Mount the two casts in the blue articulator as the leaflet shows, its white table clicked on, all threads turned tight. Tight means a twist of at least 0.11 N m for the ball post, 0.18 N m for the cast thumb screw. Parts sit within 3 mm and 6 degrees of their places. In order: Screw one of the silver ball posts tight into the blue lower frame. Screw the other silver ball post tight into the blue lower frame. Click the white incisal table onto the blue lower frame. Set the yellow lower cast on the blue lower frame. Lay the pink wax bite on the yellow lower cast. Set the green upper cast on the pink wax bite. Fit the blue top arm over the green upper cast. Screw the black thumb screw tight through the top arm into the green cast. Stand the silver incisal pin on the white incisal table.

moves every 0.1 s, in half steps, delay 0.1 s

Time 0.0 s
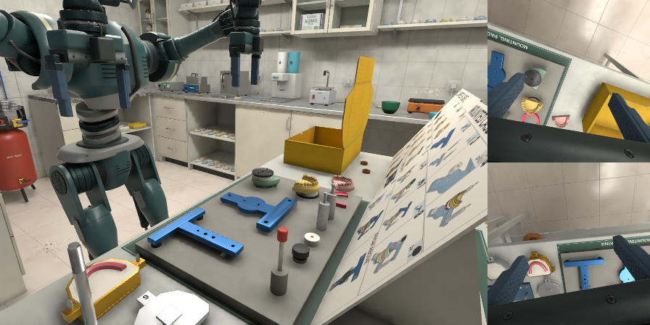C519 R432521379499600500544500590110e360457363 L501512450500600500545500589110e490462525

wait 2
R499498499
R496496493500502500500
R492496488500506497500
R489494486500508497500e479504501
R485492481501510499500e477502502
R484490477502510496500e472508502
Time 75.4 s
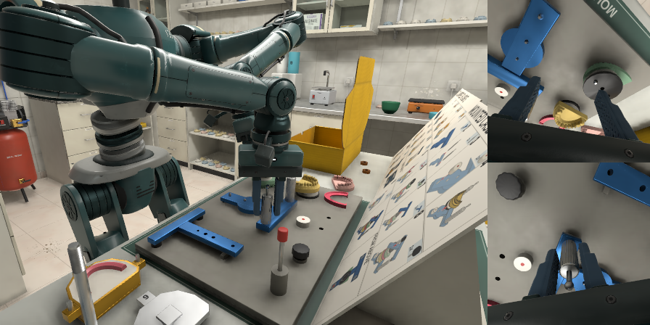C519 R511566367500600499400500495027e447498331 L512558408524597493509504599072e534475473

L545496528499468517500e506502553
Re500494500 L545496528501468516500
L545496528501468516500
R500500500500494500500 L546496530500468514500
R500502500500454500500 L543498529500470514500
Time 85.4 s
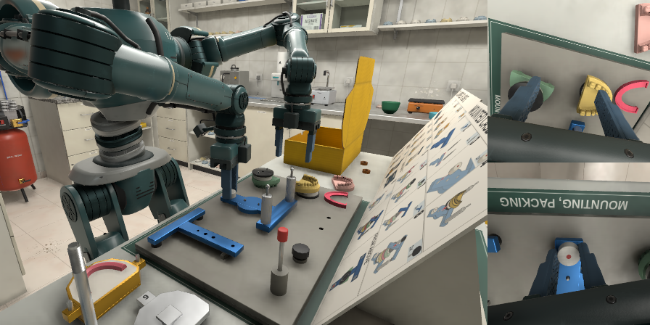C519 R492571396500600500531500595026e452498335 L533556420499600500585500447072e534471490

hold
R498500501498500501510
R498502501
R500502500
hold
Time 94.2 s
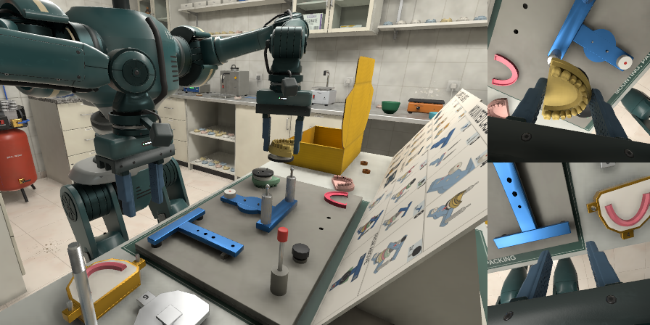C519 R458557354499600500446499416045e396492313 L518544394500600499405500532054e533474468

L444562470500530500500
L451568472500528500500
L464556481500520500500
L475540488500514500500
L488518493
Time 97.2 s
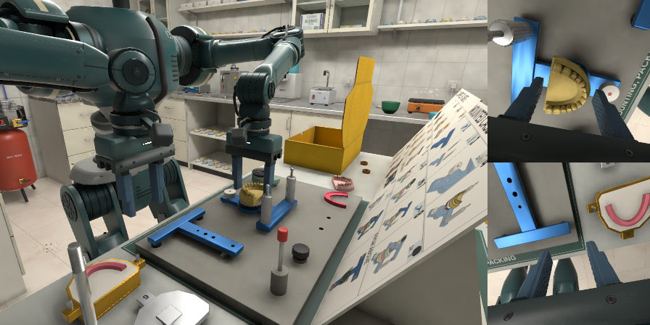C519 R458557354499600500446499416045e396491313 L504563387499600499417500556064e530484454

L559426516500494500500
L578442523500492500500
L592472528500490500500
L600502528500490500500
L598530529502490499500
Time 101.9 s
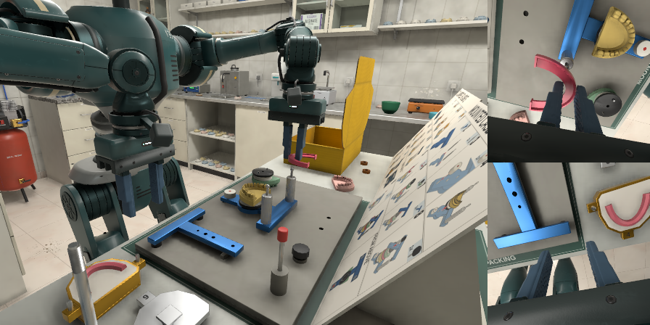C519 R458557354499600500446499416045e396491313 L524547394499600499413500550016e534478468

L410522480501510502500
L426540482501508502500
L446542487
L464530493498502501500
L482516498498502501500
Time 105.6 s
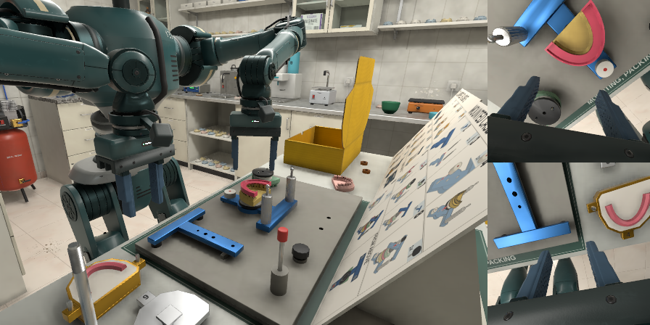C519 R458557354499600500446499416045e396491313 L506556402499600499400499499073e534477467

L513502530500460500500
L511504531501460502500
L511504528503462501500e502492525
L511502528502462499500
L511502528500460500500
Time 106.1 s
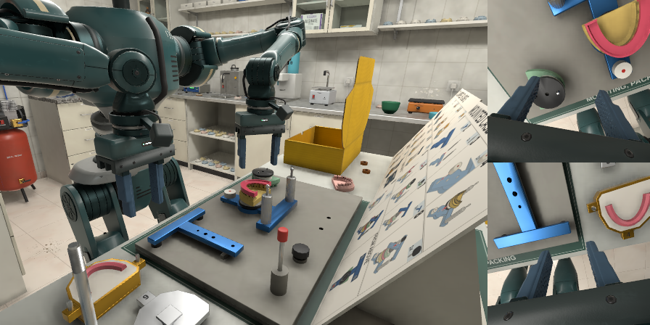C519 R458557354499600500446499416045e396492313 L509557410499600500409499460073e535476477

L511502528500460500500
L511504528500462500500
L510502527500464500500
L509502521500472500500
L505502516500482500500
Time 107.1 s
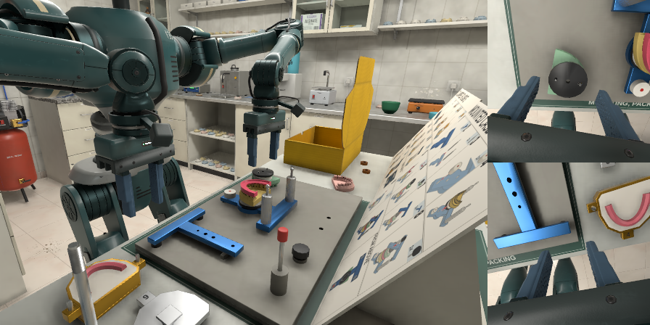C519 R458557354499600500446499416045e396492313 L513558418499600499430499428073e536476486

L501548502503500501500e505518485
L502548499e503518479
L499540498
L500530500
L498516501
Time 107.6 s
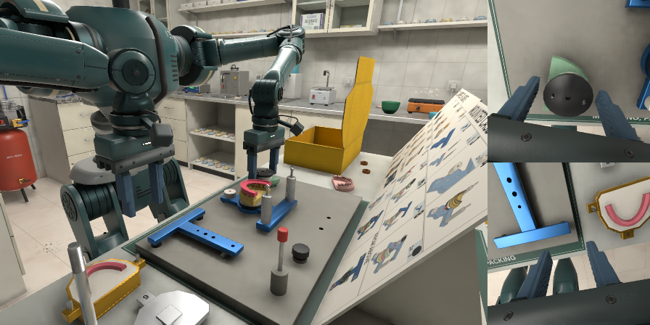C519 R458557354499600500446499416045e396491313 L513569418499600500430500428073e537481482

L500506500
hold
L500500500500500500477
hold
hold
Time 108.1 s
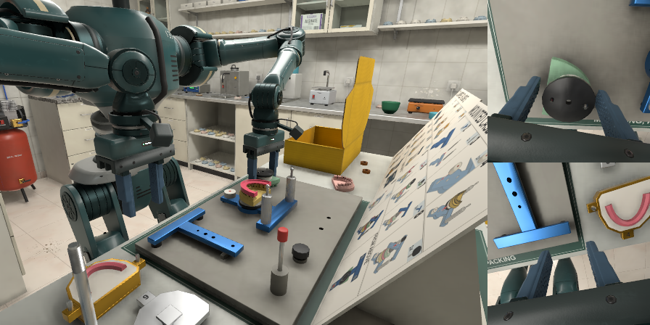C519 R458557354499600500446499416045e396491313 L513571418499600500430500428067e537482481

hold
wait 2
L500496500
L500482500500500500492
L500464500
L500458500
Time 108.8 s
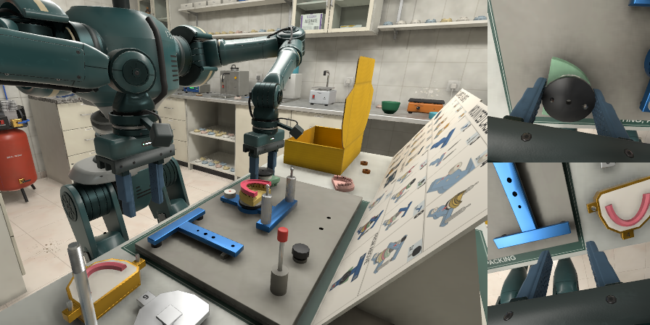C519 R458557354499600500446499416045e396491313 L513570418499600500430499428057e537482482

L500460500
L501474497
hold
L500500500
hold
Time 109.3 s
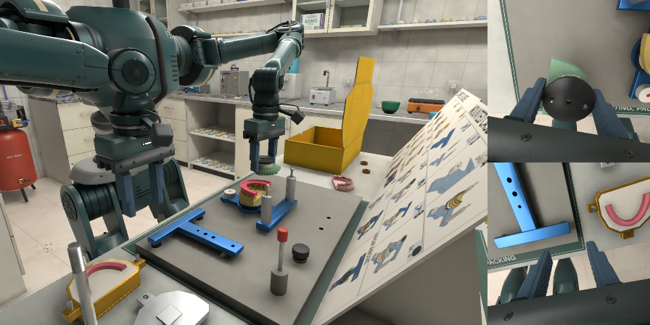C519 R458557354499600500446499416045e396491313 L513562418499600500430500428057e536478484

hold
hold
L500498500500546500500
L500498500498592501500e499500503
L500500500498610501500
L499498498500604500500
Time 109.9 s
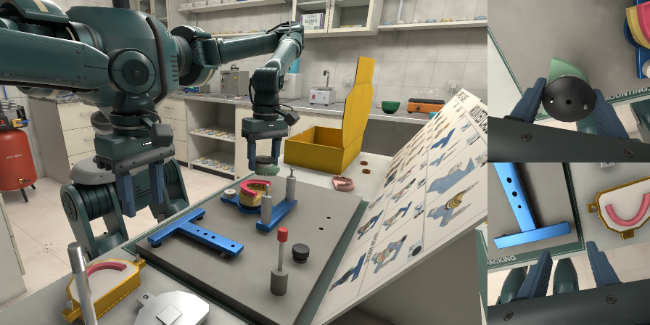C519 R458557354499600500446499416045e396492313 L513562418499600500407499464057e536478484

L496488486500574500500
L492478467500542500500
L486466447500530500500
L482458433499534498500
L479462425499538498500e485482431
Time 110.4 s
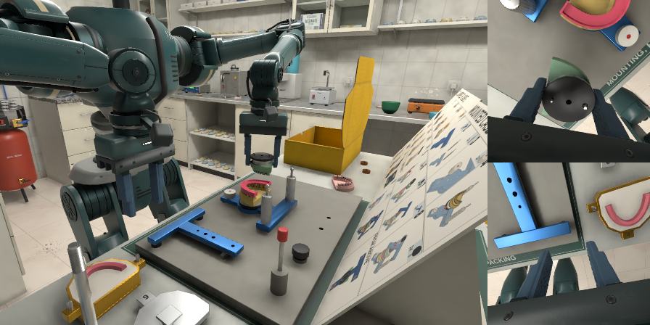C519 R458557354499600500446499416045e396492313 L510556408499600500402499522057e535477475

L480472422500538500500e483486430
L481480424500538500500
L482488428500536500500
L484492443498528501500
L489496462498520501500
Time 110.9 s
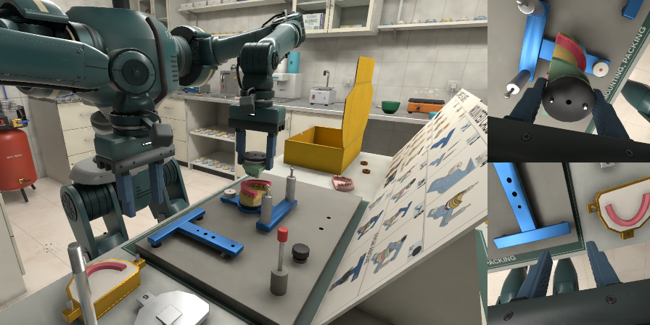C519 R458557354499600500446499416045e396492313 L505551389499600501415499552057e530476458

L495498482
L498498494499504498500
hold
L500498500500500500500
L500502500
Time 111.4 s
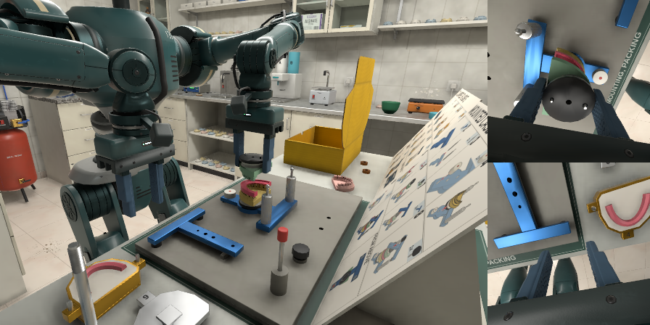C519 R458557354499600500446499416045e396492313 L504551387500600500417500556057e529476455

L500510500
L500520500
L501522502
L501518502
L500516500
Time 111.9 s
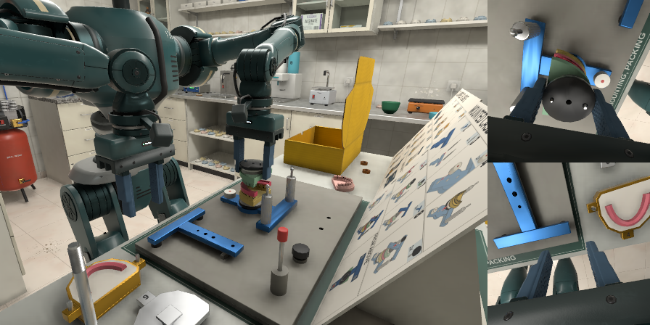C519 R458557354499600500446499416045e396492313 L504555387499600500417499556057e530478455

L500514500
L500508500
hold
hold
L498500501500500500510
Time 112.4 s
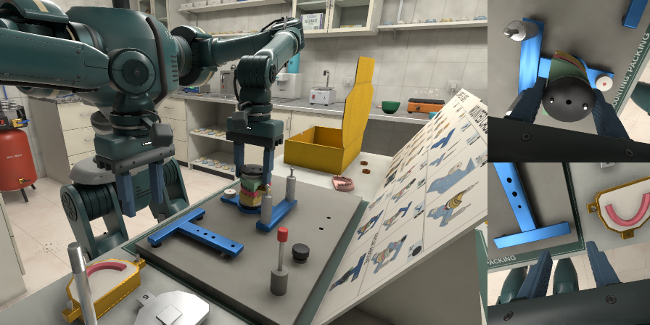C519 R458557354499600500446499416045e396492313 L504557387499600500417500556057e530480455

hold
L500500500
hold
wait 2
L500480500
L500460500
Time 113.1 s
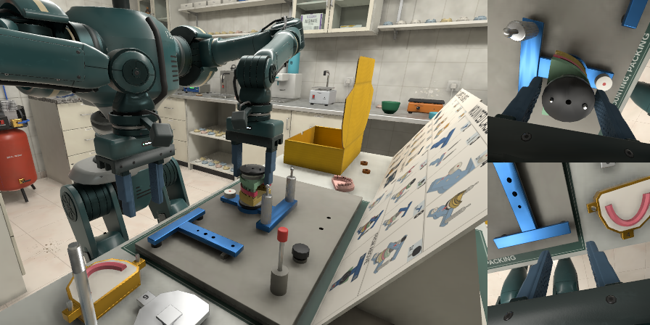C519 R458557354499600500446499416045e396492313 L504557387499600500417499556067e530479455

L501446504500508500500
L503450512500516500500
L508466519500526500500
L510486527500534500500
L510498534500538500500
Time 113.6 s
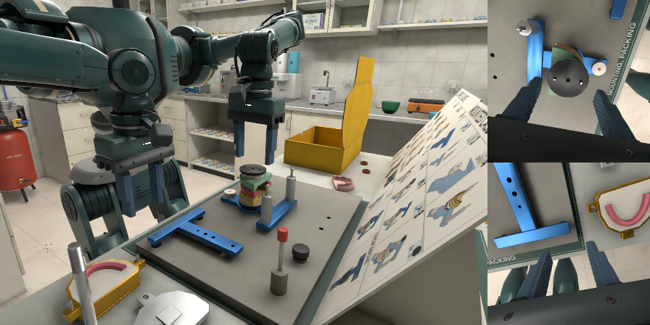C519 R458557354499600500446499416045e396492313 L505546389500600500424500565067e530475459

R503500501 L514500539500538500500
R517502508 L514500539500538500500
R536506515 L513498537500538500500
R556510523 L513500534502538499500
R566512528 L512500533502538499500e505496530
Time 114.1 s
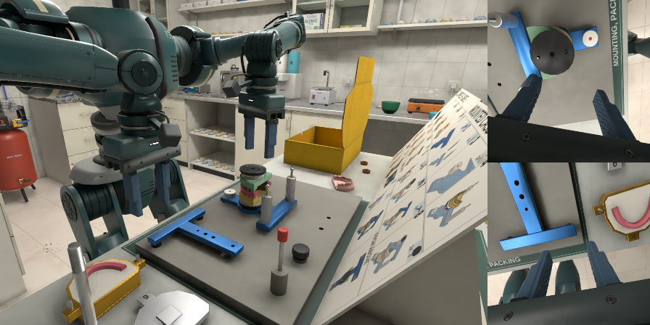C519 R462558356499600500446499416045e401492313 L508545399500600499451500587067e534476469

R560512525 L512500533501538502500
R544508519 L512500533500538500500
R524504511 L510500534500538500500
L510498534500538500500
L510498534500538500500
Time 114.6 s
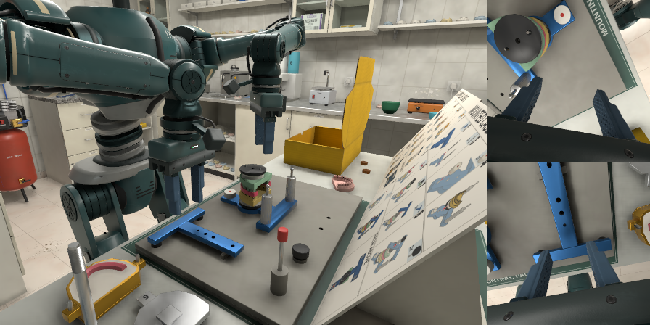C519 R475560361499600500446499416045e417493315 L512545408500600499485500599067e535476478

L510500534500538500500
L510500534500538500500
L512500533502538499500
L512500533502538499500
L512500533501536502500
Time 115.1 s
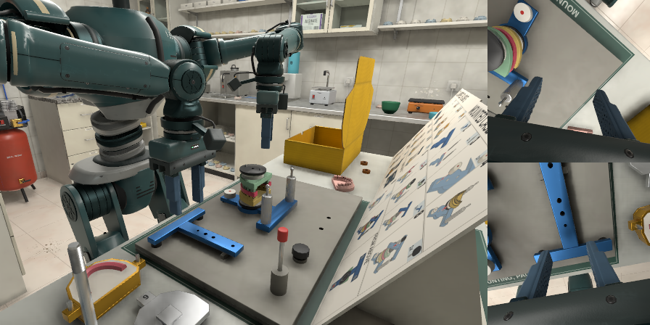C519 R475560361499600500446499416045e417493315 L514545417500600499521501598067e536478488

L510500534501538502500e498500540
L511500536500538500500
L510500534500538500500
L512498533500538500500
L511500531502536499500
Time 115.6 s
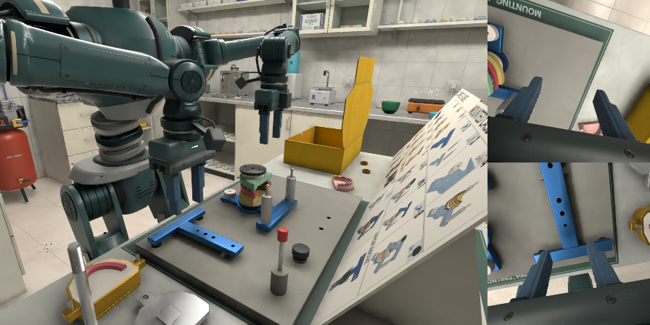C519 R475560361500600500446499416045e417493315 L518545426499600499556501583067e535479501

L510500529502534499500
L506500524500526500500
L507500517500518500500
L504500509500510500500
hold
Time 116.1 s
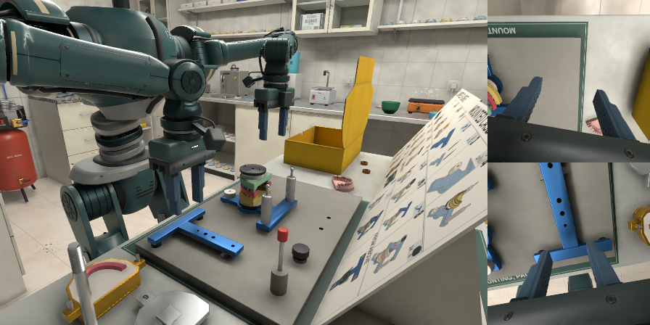C519 R475560361500600500446499416045e417493315 L520545433499600499575501566067e534481507

hold
hold
R500518500
R500538500
R500550500
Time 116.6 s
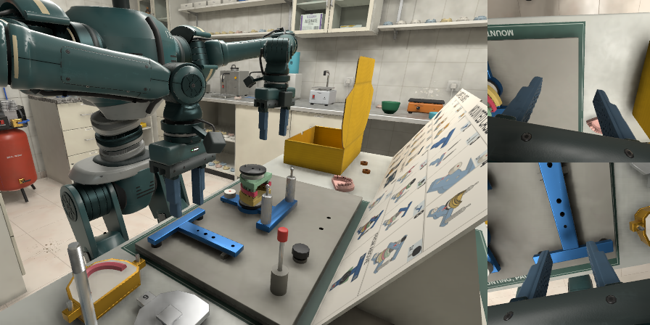C519 R475562361500600500446499416045e417494315 L520545433499600499575501566067e534481507

R500550500
R498544501
R500532500
R500516500
R500504500
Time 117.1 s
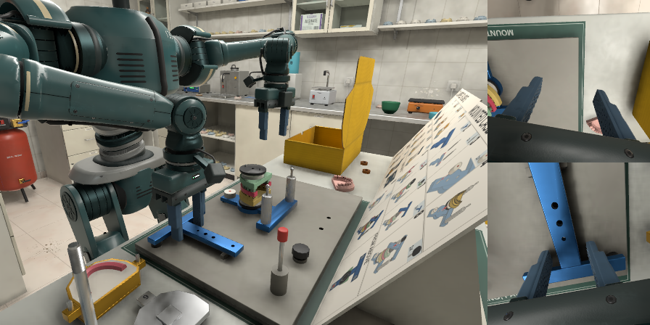C519 R475573361499600500446500416045e418500316 L520545433499600499575501566067e534481507

hold
R500500500500500500460
R500500500500500500460
R500500500500500500460
hold
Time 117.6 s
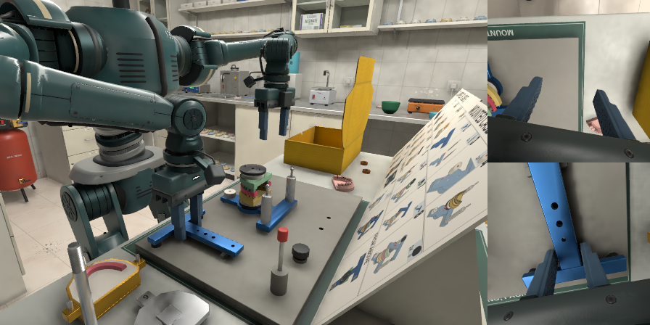C519 R475574362499600500446500416027e418500316 L520545433499600499575501566067e534481507

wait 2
R500498500
R500482500
R500466500e499476498
R500458500
R500460500
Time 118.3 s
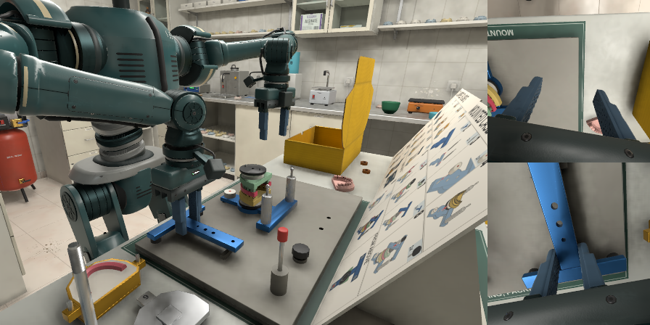C519 R475569361500600500446500416025e417496315 L520545433499600499575501566067e534481507

R501474502
hold
hold
hold
R500500500499454498500
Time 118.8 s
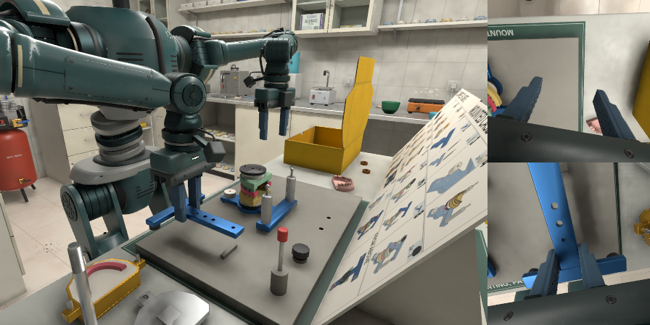C519 R475565362499600500446499416025e417495315 L520545433499600499575501566067e534481507

R500500500499408498500
R500498500500390500500
R500498500500388500500e502488499
R500498500500390500500
R500498500500388500500
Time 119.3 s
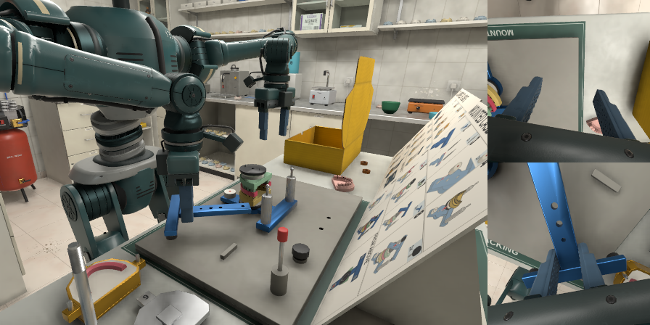C519 R475565362500600499527499404025e417494315 L520545433499600499575501566067e534481507

R502500499502388499500
R502500499502388499500
R500498500500390500500e504488502
R501496502500394500500
R509488506500428500500
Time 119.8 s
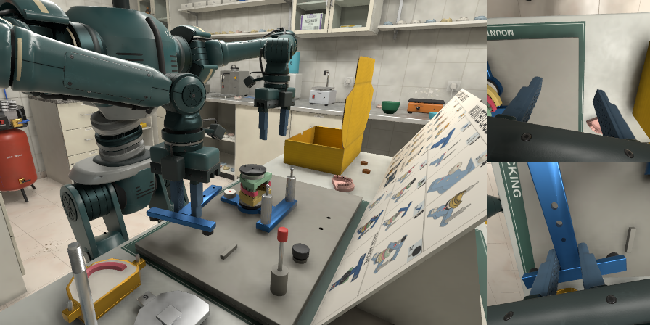C519 R475565362500600500598500482025e418492315 L520545433499600499575501566067e534481507

R518478510500462500500
R532464515500472500500
R540454521500468500500 L500500500
R547448524500464500500
R549444528500464500500
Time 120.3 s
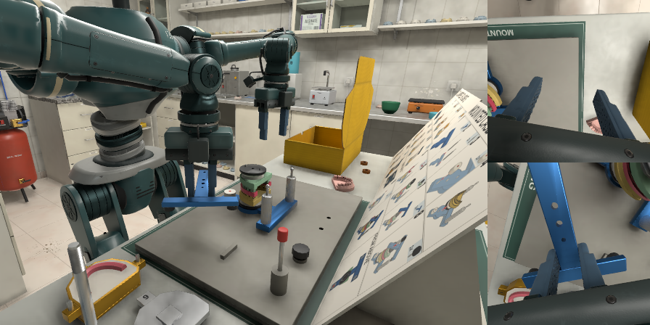C519 R484555366499600499599501517025e426488319 L520545433499600499575501566067e534481507

R545450525500464500500
R540458521502464499500
R543472522502462499500
R550484525499464498500
R551492526499464498500
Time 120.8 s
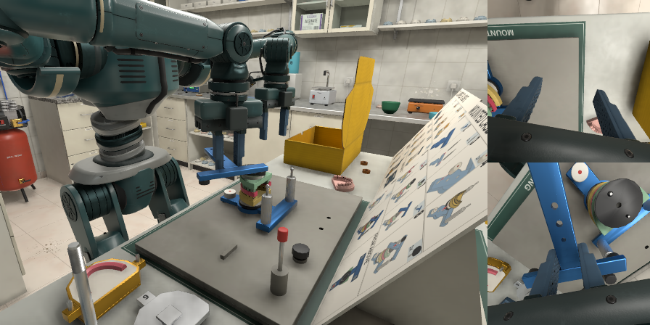C519 R494546372499600500589501546025e435484323 L520545433499600499575501566067e534481507

R550494525500464500500e544496531
R547494524500462500500e544492534
R547494524499462498500
R547494524499464498500
R543494522500468500500
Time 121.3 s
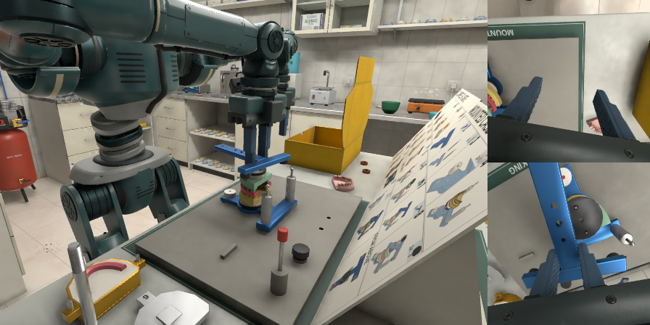C519 R508545379500600499568501574025e447483332 L520545433499600499575501566067e534481507

R533496517502474499500
R522496512502482499500
hold
R502498503500498500500
R500500500
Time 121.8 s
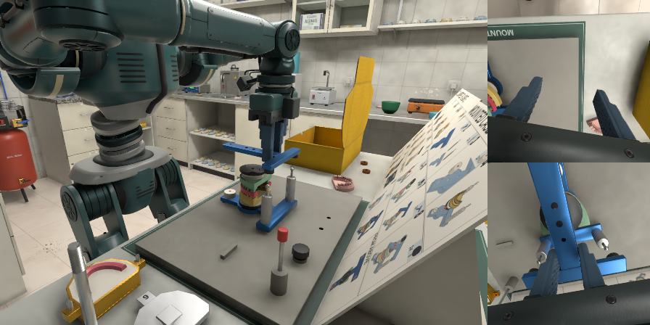C519 R514544382500600499554501584025e453484337 L520545433499600499575501566067e534481507

hold
R499502498
R499514498
R500526500
R500528500
R500522500
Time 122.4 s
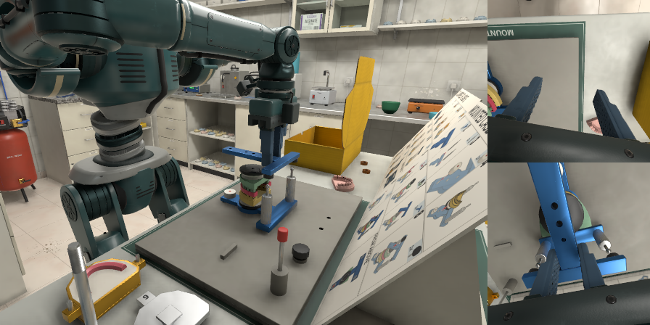C519 R514547382500600499554501584025e453486337 L520545433499600499575501566067e534481507

R498520501
R498518501
R500512500
hold
R500502500500498500500
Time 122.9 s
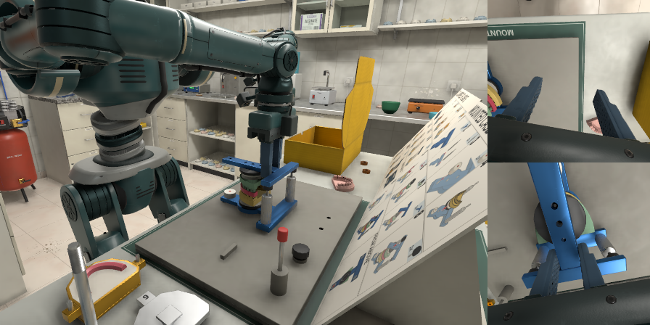C519 R514552382500600499554501584025e454488337 L520545433499600499575501566067e534481507

hold
R500502500500500500510
hold
hold
hold
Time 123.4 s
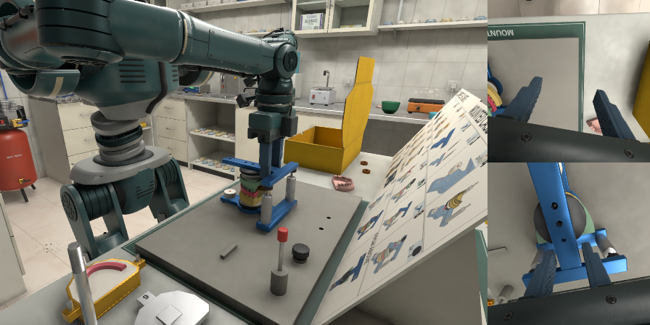C519 R514552382500600499554501584035e454488337 L520545433499600499575501566067e534481507

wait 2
R501478497 L497504495496504498460
R501460494500502500500 L491508487491510497460
R505460482500514500500 L486512478482516495460
R509476470500526500510 L482514473478520493460
R511488459500534500500 L481516472476522492460
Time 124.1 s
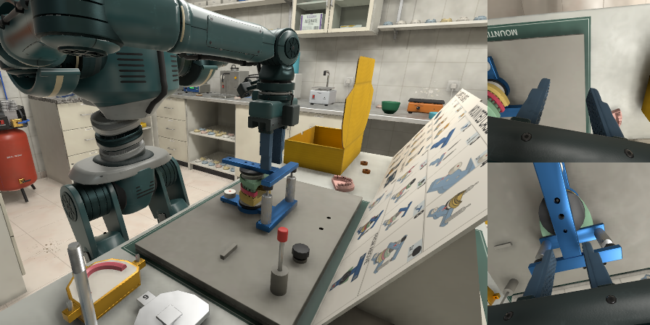C519 R514546380500600499557501582035e453485337 L518546430501600492580504561044e534482508

R513496453500538500500 L479518468474524493465
R513500451500540500500 L477518469474524493500e498510511
R513502451500540500500 L477518469475524490500e499512510
R512502456500538500500 L476516468475524490500
R511506462500538500500 L476516468474524493500
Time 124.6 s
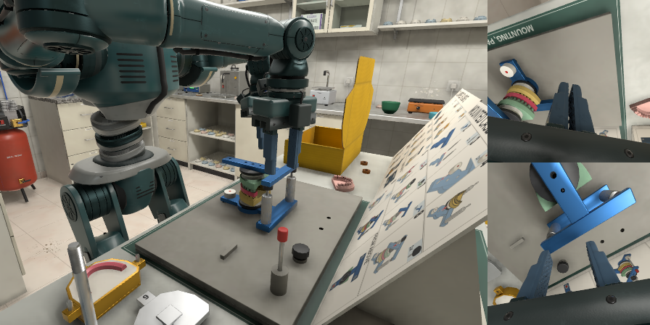C519 R518545367500600499584501554045e450485334 L512551421504594467592509538000e534487510

R512522456500538500500 L477516469474524493500
R514538448500540500500 L477516469473526492500
R514546445500540500500 L477516469473526492500
R513546451500538500500 L476514470473524492500
R514544455500536500500 L476514470475524490500
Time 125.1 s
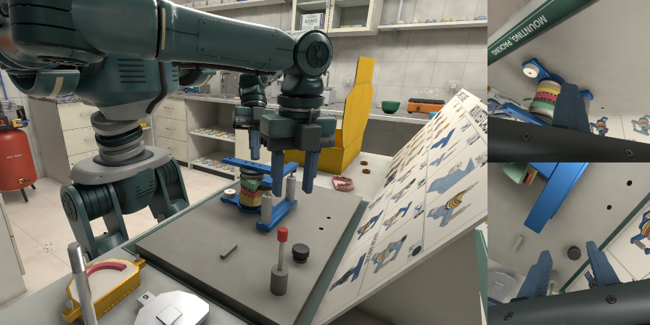C519 R522553354499600500598501521045e450490333 L506556413500583444599509514000e533495512

R513542458499536498500 L476514470476524492500
R509532466497528499500 L476514470474524493500
R505522475500518500500 L474514472476522492500
R504512488500510500500 L472514468482516495500
L470514462491508497500
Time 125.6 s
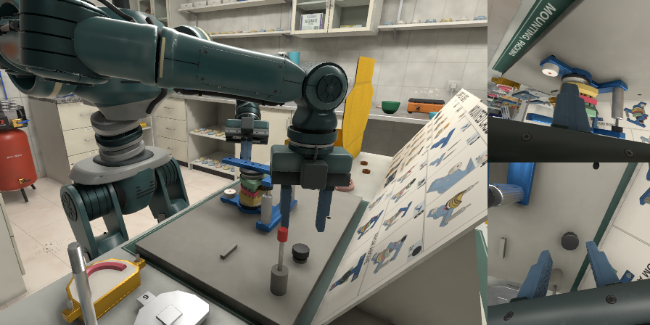C519 R524561346499600499600501497045e451494334 L500559406493570429600503493000e533501512

R500500500 L475514462497502499500
L478512467
L487506480
hold
L500500500
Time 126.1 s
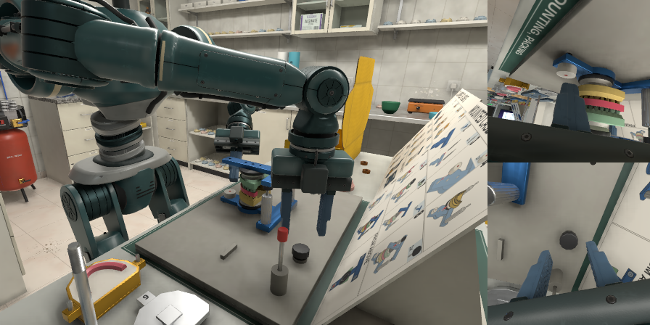C519 R524562345499600499600501495045e451495334 L493562397491567426599501489000e534508502

hold
hold
hold
R500516500 L495510492
R501532502 L489518483
R501542502 L490522485
